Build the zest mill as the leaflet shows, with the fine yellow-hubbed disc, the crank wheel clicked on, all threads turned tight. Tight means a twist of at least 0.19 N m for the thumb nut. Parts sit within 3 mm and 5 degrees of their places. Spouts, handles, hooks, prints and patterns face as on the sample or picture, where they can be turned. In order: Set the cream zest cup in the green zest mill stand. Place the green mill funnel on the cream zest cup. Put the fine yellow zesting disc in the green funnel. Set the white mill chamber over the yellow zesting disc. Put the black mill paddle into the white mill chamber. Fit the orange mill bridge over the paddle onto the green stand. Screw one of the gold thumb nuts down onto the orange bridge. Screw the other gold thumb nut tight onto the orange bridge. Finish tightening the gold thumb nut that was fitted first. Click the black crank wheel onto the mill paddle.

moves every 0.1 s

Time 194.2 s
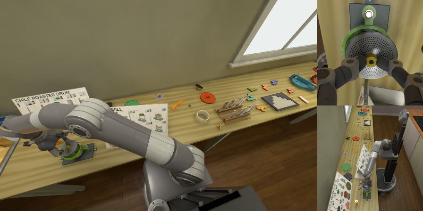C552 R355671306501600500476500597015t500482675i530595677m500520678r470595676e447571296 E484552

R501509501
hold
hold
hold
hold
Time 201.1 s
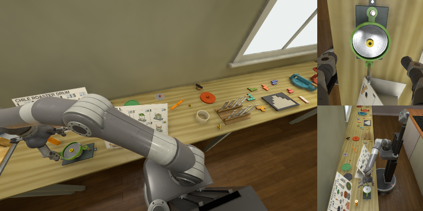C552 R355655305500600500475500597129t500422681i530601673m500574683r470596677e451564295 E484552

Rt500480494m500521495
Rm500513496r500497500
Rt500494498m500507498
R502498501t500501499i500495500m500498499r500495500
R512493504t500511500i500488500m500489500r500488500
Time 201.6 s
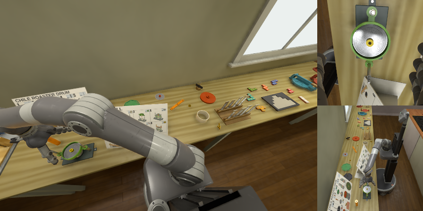C552 R356654305500600500475500597152t500411677i530587679m500587679r470587678e452564295 E484552

R525486507i500489500m500489500r500488500
R536478511t500509499i500489499m500489499r500489499
R542474513t500507499i500490500m500490500r500490500
R544474514t500506499i500496500m500496500r500496500
R544474515t500506499i500496500m500496500r500496500
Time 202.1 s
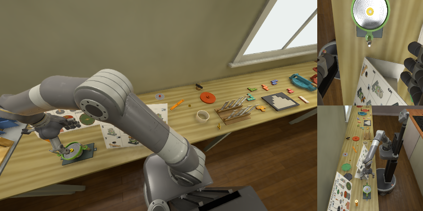C552 R377642312499600500475500597124t500425676i530572678m500572678r470571678e469546296 E484552

R543474516t500498501i500498500m500498500
R544474517t500499500
R543474517t500501500
R543474518t500508500i500496500m500496500r500496500
R543474518t500504500i500499500m500499500r500501500
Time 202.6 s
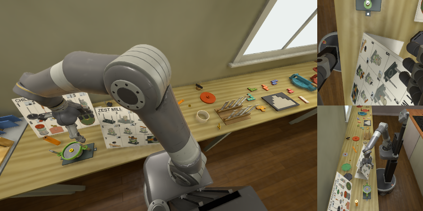C552 R402628321499600500475500597117t500428676i530569678m500568678r470568678e491532293 E484552

R542474518t500504500i500498500m500498500r500498500
R542474519t500500499i500501500m500501500r500502500
R542474520
R542475521
R543476521t500499500
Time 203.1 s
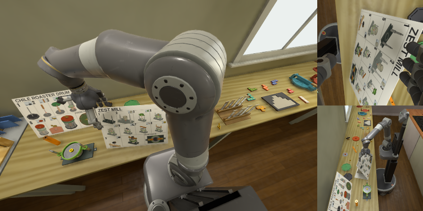C552 R425614331499600500475500597116t500429676i530569678m500569678r470569678e509525285 E484552

R543478521
R544480522
R545484523
R546489524
R546497523
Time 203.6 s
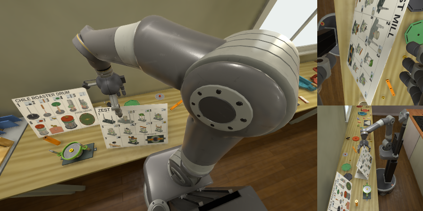C552 R451605343499600500475500597117t500428676i530569678m500569678r470569678e522522277 E484552

R547506522
R547512522
R546516521
R544519520
R544522518
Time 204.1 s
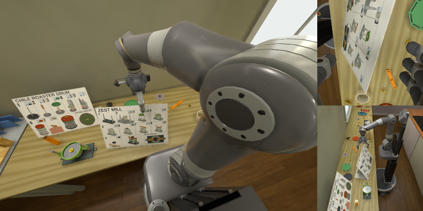C552 R477614354500600499475500597117t500428676i530569678m500569678r470569678e528522273 E484552

R544523517
R544523516
R543524515
R544525514
R544524514
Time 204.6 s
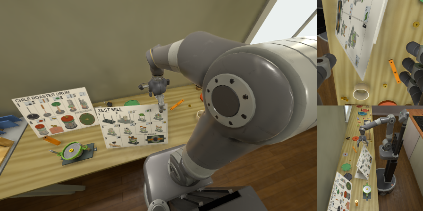C552 R502628362500600499475501597117t500428676i530569678m500569678r470569678e529522274 E484552

R544524513
R545524512
R545525510
R545525510
R546524509
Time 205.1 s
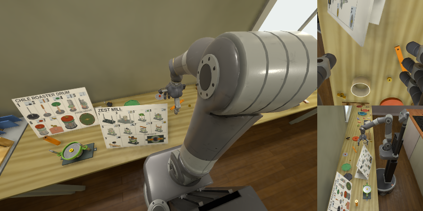C552 R527642368500600499475501597117t500428676i530569678m500569678r470569678e528522282 E484552

R546524509
R546524508
R546524507
R545524507
R546524507
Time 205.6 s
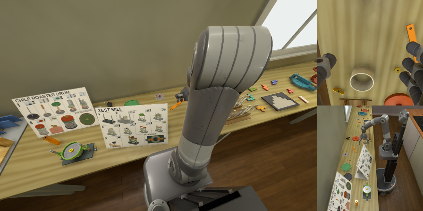C552 R553655372500600499475501597117t500428676i530569678m500569678r470569678e528525296 E484552

R546524506
R546525506
R546525506
R546524506
R546524507
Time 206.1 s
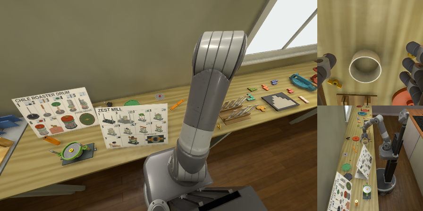C552 R579669375500600499475501597117t500428676i530569678m500569678r470569678e535532315 E484552

R545524507
R543523507
R536519506
R526514505
R514507503
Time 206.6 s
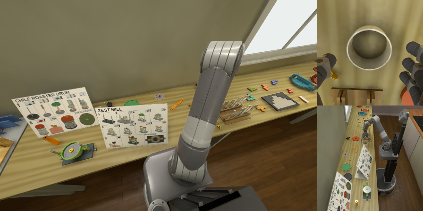C552 R598680378500600499475501597117t500428676i530569678m500569678r470569678e547542328 E484552

hold
hold
hold
R500500500
hold
R499505499
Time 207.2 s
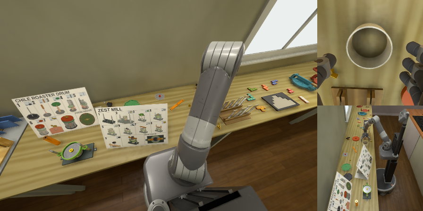C552 R599680378500600500475500597117t500428676i530569678m500569678r470569678e548542328 E484552

R497514498
R497521498
R498524499
R499523500
R500519499
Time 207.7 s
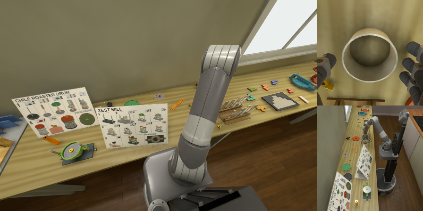C552 R598691377500600499475501597117t500428676i530569678m500569678r470569678e551547333 E484552

R500513500
hold
hold
hold
hold
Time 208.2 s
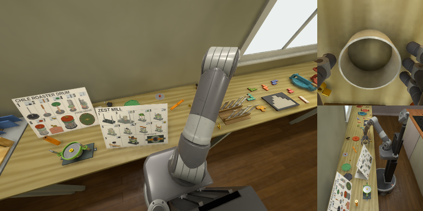C552 R598694377500600500475500597117t500428676i530569678m500569678r470569678e552549335 E484552

Rt500506500i500496500m500496500r500495500
hold
Ri500496500m500496500r500495500
Ri500496500m500495500r500495500
Rt500502500i500495500r500495500
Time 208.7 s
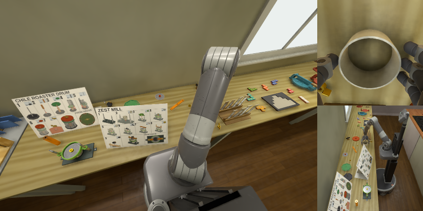C552 R598694377500600500475500597106t500433676i530564678m500563678r470563678e552549335 E484552

Rt500502500i500495500m500495500r500495500
Rt500503500i500495500m500495500r500495500
Rt500504500i500495500m500495500r500495500
Rt500504500i500495500m500495500r500495500
Rt500504500i500495500m500495500r500495500
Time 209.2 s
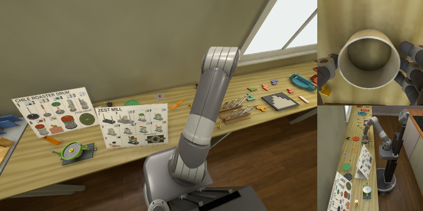C552 R598694377500600500475500597097t500437676i530556678m500557678r470555678e552549335 E484552

Rt500499500i500495500m500500499r500495500
Rt500499500i500495500m500501500r500495500
Ri500495500r500495500
Ri500495500r500495500
Ri500495500r500495500
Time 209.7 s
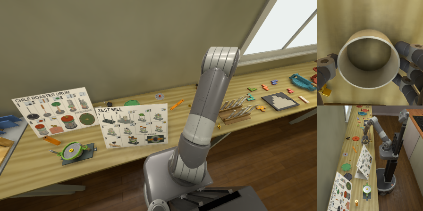C552 R598694377500600500475500597099t500436676i530549678m500558678r470549678e552549335 E484552

Ri500495500r500499500
Ri500495500r500501500
Rt500507500i500499500m500498500r500498500
Rt500514500i500497499m500495500r500495499
Rt500519500i500494499m500492500r500492499
Rt500518500i500491499m500492500r500491499
Rt500518500i500489499m500491500r500489499
